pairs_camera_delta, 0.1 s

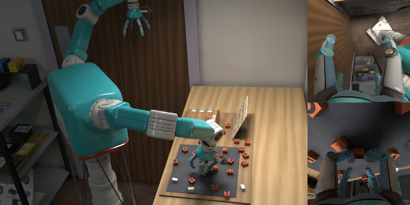R 203 270 1603, -10 75 65, -99 -6 -9, 51, tips 0 -32 123, 33 0 123, 0 32 123, -32 0 123. L -91 -386 2043, 11 86 50, 44 41 -80, 126, tips 0 73 123, 73 0 123, 0 -73 123, -73 0 123. Base. Camera 1092, -11 -86 -50

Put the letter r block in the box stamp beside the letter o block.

R: position x=+1 y=+4 z=+3 grip=-5 thumb thumb_x=+0 thumb_y=+5 thumb_z=+0 index index_x=-5 index_y=+0 index_z=+0 middle middle_x=+0 middle_y=-4 middle_z=+0 ring ring_x=+4 ring_y=+0 ring_z=+0 | L: position x=+0 y=+0 z=+0 | base forward=+0 left=+0 turn_left=+0.0
